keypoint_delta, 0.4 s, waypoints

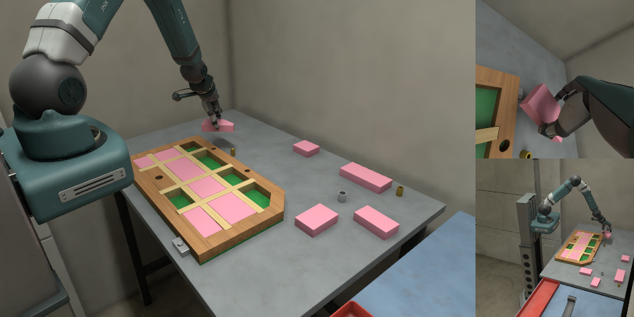R -89 426 1056, 26 96 -5, 9 3 100, 36, tips 15 11 125, 15 81 126, 7 44 67. Base. Camera 524, -2 48 88, 100 5 0

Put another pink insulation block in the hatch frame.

R564499365469502496489505461t500505500i501495500m500500500
